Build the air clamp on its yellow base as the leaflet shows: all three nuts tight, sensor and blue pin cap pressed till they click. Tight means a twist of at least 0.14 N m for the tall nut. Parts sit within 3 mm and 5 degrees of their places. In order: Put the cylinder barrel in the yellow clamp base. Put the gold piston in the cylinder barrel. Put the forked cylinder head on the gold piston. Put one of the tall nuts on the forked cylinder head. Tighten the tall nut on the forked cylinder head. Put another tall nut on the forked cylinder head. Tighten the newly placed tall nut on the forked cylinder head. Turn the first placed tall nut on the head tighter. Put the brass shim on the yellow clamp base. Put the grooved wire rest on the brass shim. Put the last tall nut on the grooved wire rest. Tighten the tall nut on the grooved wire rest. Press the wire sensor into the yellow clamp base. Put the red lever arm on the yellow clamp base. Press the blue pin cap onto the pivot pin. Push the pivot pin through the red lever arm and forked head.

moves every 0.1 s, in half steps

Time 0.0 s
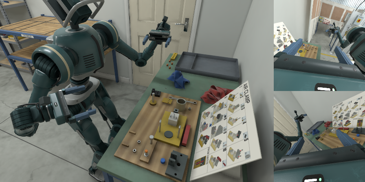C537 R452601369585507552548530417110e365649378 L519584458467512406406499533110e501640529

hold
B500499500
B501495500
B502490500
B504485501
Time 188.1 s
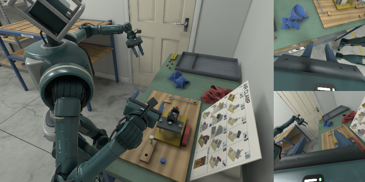C537 R512605372535518592588527461090e438646312 L500629523541574447421499439040e404590547

R587528497474530502460
R587526497474530502460
R588526496474530502460
R587526495474532502466
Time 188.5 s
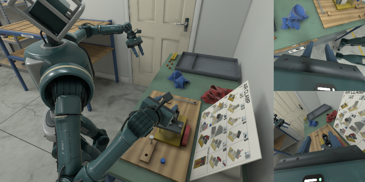C537 R530610372552534578577519440054e447637305 L500629523541574447421500439040e404590547

R587528495474532502500
R584526494474532502500
R580526493476532506500
R573526494478534509500
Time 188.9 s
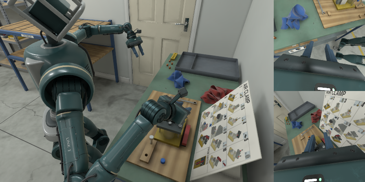C537 R547616371566548557562508422029e458625299 L500629523541574447421500439040e404590547

R564526491482536510500
R556524490487538512500
R549524488489540515500
R543524485492542515500
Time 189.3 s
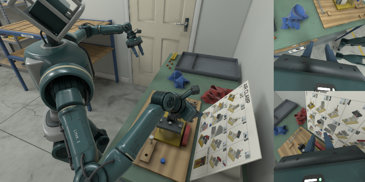C537 R559621369573560533538504408029e471611298 L500629523541574447421500439040e404590547

R540522485493542517500
R536522489495542518500
R533522492496542517500
R529524493496542517500
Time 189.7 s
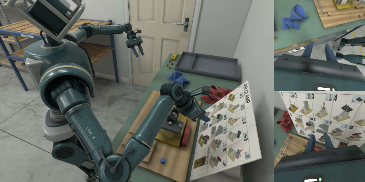C537 R567626367571569508508504400029e483617309 L500629523541574447421500439040e404590547

R523522496499542517500
R520522498501544516500
R517522504502546514500e547500558
R512520508502548514500e546486550
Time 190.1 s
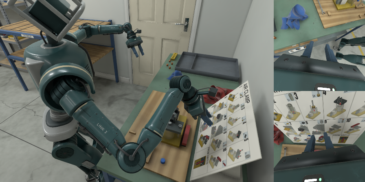C537 R571631367562578487476503403029e493621322 L500629523541574447421500439040e404590547

R507518510502550511500e542478546
R504518513504550510500e539478546
R501518516505550509500e536476546
R498520518505552509500e533476548
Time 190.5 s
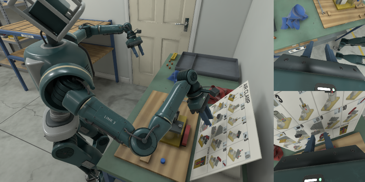C537 R572635369547583469442502418029e502616332 L500629523541574447421499439040e404590547

R496518522507552507500e531474550
R493518525507552507500e529476550
R490518525505554506500e527474551
R489516526504554504500e524472551
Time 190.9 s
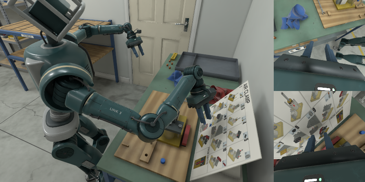C537 R571639374528586458416501446029e508611342 L500629523541574447421499439040e404590547

R486514529503554503500e523460546
R484514530503554503500e522454545
R481512530501556501500e520450546
R478510533500556503500e514458552
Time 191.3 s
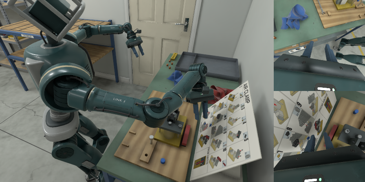C537 R568642380508587452401500483029e512602352 L500629523541574447421500439040e404590547

R477508534499556501500e511464554
R474510534497556500500e510470556
R474516531496556498500e503476548
R473522524497550500500e501488537
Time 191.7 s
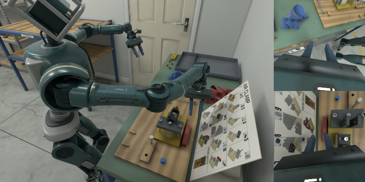C537 R563644387488586451403500524029e514595364 L500629523541574447421499439040e404590547

R477532507500534500500e501502510
R485536492500516500500e500506492
R492526488e502506490
R496512496e502502496
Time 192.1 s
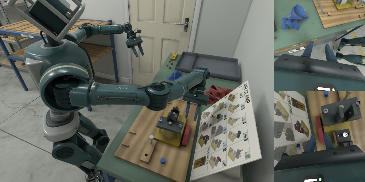C537 R559651387480586453408500539029e514596364 L500629523541574447421500439040e404590547

R500504500500500500500
R500500500
hold
hold
hold
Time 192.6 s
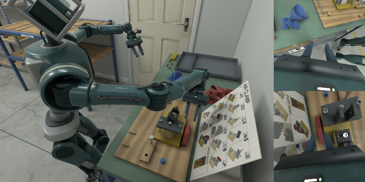C537 R559651387480586453408500539029e514596364 L500629523541574447421499439040e404590547

R496518490
R491538478
R487552471
R487550474
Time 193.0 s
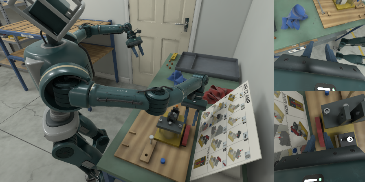C537 R557657384480586453408500539029e513599360 L500629523541574447421499439040e404590547

R490544477
R492534483
R494528484
R494522487
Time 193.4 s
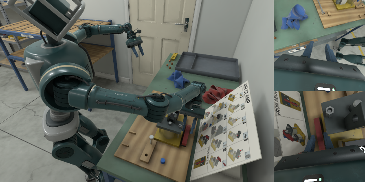C537 R556665380480586453408500539029e513602356 L500629523541574447421499439040e404590547

hold
R499504499
R500500500
R500500500500502500471
hold
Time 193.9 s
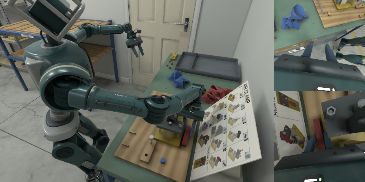C537 R555667379480586453408500540029e512603355 L500629523541574447421499439040e404590547

R500500500500500500500
hold
hold
hold
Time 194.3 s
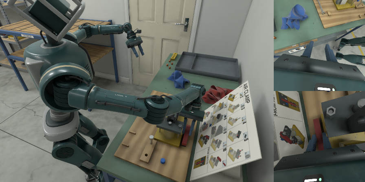C537 R555667379480586453408500540020e512603355 L500629523541574447421499439040e404590547

hold
hold
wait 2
R509484498
R516466494
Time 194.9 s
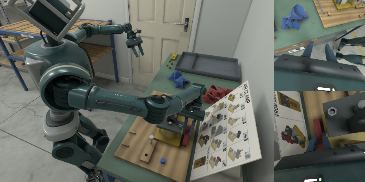C537 R556665378479586453408500540020e512603355 L500629523541574447421499439040e404590547

R520442493
R516424494
R511414498503494500500
R503416500504486502500e504446483
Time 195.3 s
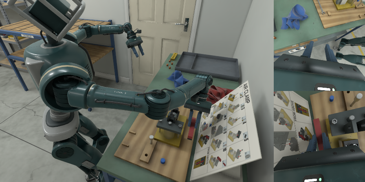C537 R559650377481587454407499537020e513596354 L500629523541574447421499439040e404590547

R497434503510474505500e501438475
R496452504514460506500e497444470 Le500504500
R495466507518448511500e490454466
R494470508522440512500 Le500498500
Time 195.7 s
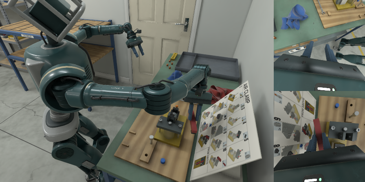C537 R558641378490590459401491506020e513585348 L500629523541574447421499439040e404591547

R492474510523436514500
R491474511525434513500
R491480511525434513500
R491478511525434513500
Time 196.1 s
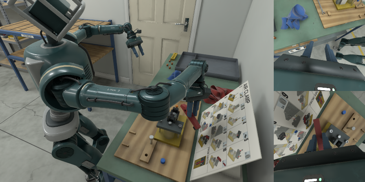C537 R557636380498596473411486457020e510581339 L500629523541574447421499439040e404590547

R489478512524434511500
R489478512522434510500
R488482514522432507500
R485484513521430505500
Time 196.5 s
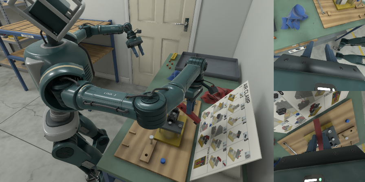C537 R554633383502599489443492418020e507581331 L500629523541574447421499439040e404590547

R482488513520428501500
R482490513519428497500
R481492515516430494500
R479494516516430491500
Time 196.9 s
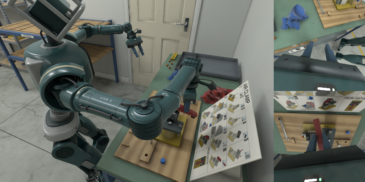C537 R551631386507600504492504400020e503582324 L500629523541574447421499439040e404590547

R481496517516430488500
R479496516515430487500
R479496516515430484500
R478496514512432481500
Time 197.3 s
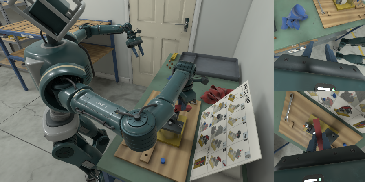C537 R547631389512597520542513410020e499585317 L500629523541574447421499439040e404590547

R478496514512432478500
R479494516511432474500
R479496516510434472500
R479498516510436472500
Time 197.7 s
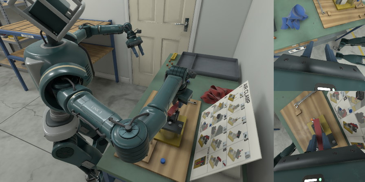C537 R542631393517592534581506442020e494587311 L500629523541574447421499439040e404590547

R484506512508452479500
R490510507505470488500
R494508503502484493500
hold
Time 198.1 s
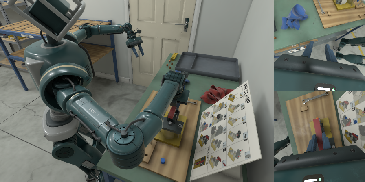C537 R540633394518590540592500460020e491588308 L500629523541574447421499439040e404590547

hold
R500498500
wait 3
R500504500
R500512503501500499500
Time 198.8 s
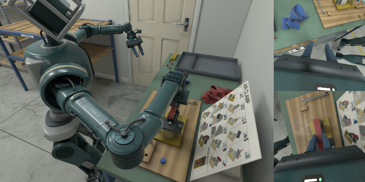C537 R540634394518590540592500460020e491589308 L500629523541574447421499439040e404590547

hold
hold
R499496499
hold
hold
R500498500
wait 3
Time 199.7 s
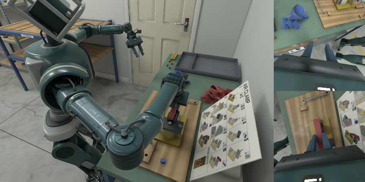C537 R541635394518589541592500460020e491589308 L500629523541574447421499439040e404590547

R500502500
R500506500
R499508499
R499506499
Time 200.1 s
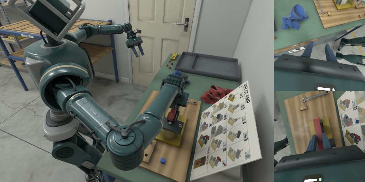C537 R540637394518590541592500460020e491589308 L500629523541574447421499439040e404590547

hold
R500500500500498500500
hold
hold
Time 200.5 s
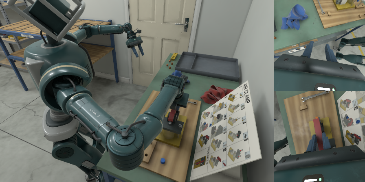C537 R541637394518590541592500460020e491590308 L500629523541574447421499439040e404590547

R499508501
R497518500
R499522499
R499516499
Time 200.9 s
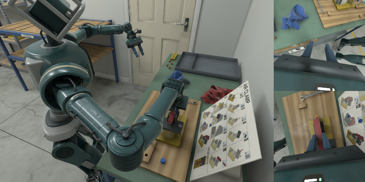C537 R540641394518590541592500460020e491591308 L500629523541574447421499439040e404590547

R500508500
hold
hold
R500500500500500500510
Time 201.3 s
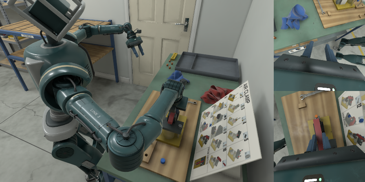C537 R540642394518589541592500461020e491591308 L500629523541574447421499439040e404590547

hold
hold
hold
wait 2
R499480496
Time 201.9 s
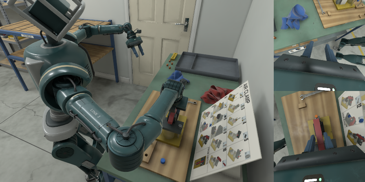C537 R540642394518590541592500461030e491591308 L500629523541574447421499439040e404590547

R495458488504500499500
R486452464513500494500
R476464435522500491506
R469478415526500490500
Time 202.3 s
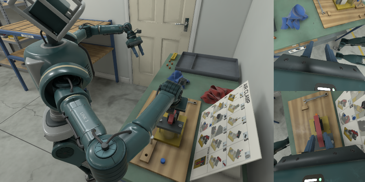C537 R537633384522584550592500460030e481589300 L500629523541574446421499439040e404590547

R466490409526500490500
R467498406527498489500e375486445
R466506409527498489500e380494460
R469526415529500487500
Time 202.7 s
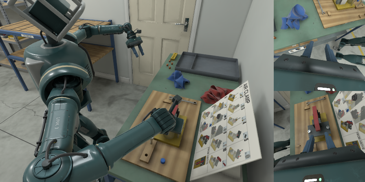C537 R530633365528570566592500461036e455586288 L500629523541574446421499439040e404590547

R473548425530500489500
R479570438529498487500
R486580451528498486500
R487588458526498487500
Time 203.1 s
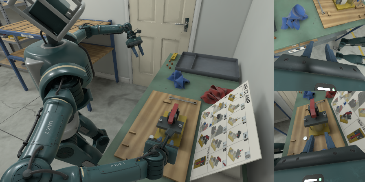C537 R526648353533552579592500461036e442590286 L500629523541574447421499439040e404590547

R485586462525498489500e493556504
R486574467522498491500
R489558475517500492500
R492536485
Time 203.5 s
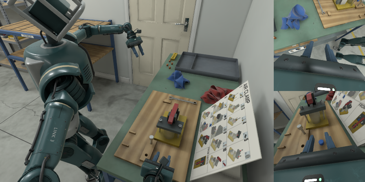C537 R523662346536538586592500462036e442600287 L500629523541574447421500439040e404590547

hold
R499502499500500500500
hold
hold
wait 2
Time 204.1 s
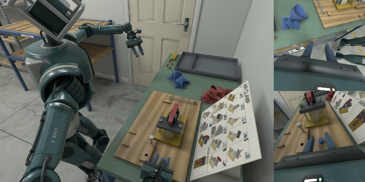C537 R523663346536537586592500462036e441602287 L500629523541574447421499439040e404590547

R503514506e518492500
R504528510e557464500
R505530512e573456504
R505526509e563466507
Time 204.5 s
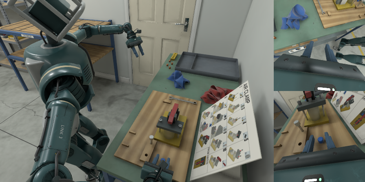C537 R524667348535537586593500462036e450596288 L500629523541574447421499439040e404590547

R504516504500500500500
hold
R500500500
R497500500500500500464
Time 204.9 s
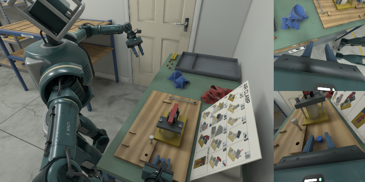C537 R524669348535537586593500462036e455594289 L500629523541574447421500439040e404590547

hold
R500500500
hold
hold
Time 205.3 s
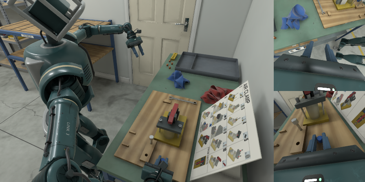C537 R524669348535537586593500462019e455594288 L500629523541574447421499439040e404590547

hold
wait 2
R510482502499506501500 L503500468500502500496
R521464505497512506500e478486493 L503500432
R536454510495524507500e481478493 L506500405499504499500
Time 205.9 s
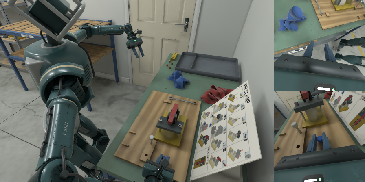C537 R526666349538539584591501458019e452593288 L501629516540574446420499440036e404590547

R549452512494532508500e485476495 L507500397497504497500
R556448514492536510500 L507500391496506498500
R556448514491536508500 L506500390
R550454511493534507500 L507500397497504500500
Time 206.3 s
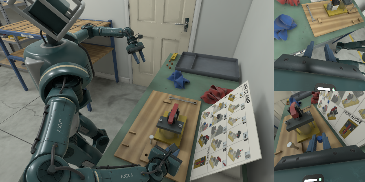C537 R537655352555546570578503437019e450588287 L502629494539573443418499442036e409590546

R546458509494530508500 L505498407499504499500
R539464508495526507500 L505498422499504499500e536494492
R532470509496522504500 L503500438499504499500e532492493
R527474506497518503500 L503500449
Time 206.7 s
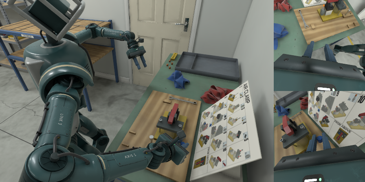C537 R545648353565551557564504423019e455581288 L504629477538572442417499445036e417589544

R524476505497516503500 L504500453
R524476503496516504500 L504500453499502499500
R527474506497518506500 L504500448
R529472509497520506500 L503500441497502500500
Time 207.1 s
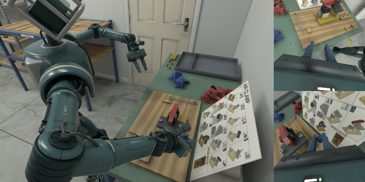C537 R550643354570554547554504416019e461572292 L505629467538571441416499446036e423589542

R531470507496520504500 L503500435497504500500
R535466506494522505500e537454532 L504500427
R545458508493530507500e545442543 L506500411499504499500e560486468
R548452511492534510500e552430558 L507500397499504499500
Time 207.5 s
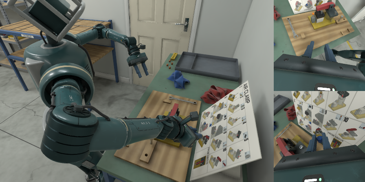C537 R558635356574559532538502407019e469561299 L506629451536570439415499448036e433588537

R549450512492534510500 L508498390497504497500
R538460512495528507500 L507498388497504497500
R521478508497514503500 L506500390497506500500
L506500390497506500500
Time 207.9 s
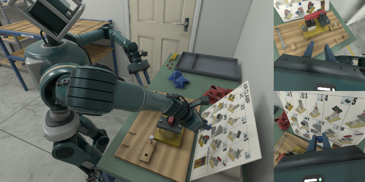C537 R566628359576564515520500402019e478548311 L507629427535569437413499451036e448586525

R501498499500500500500 L507500388497504497500
L508500390497504497500
R500500500 L507498391497504497500e552492418
L507500391497504497500
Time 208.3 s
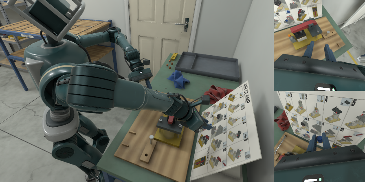C537 R566627358576564515519500402019e478548311 L509629404533568434411499454036e461585508

L507504391499504499500
L505518395497506500500
L505540404496506498500
L507564418497504497500
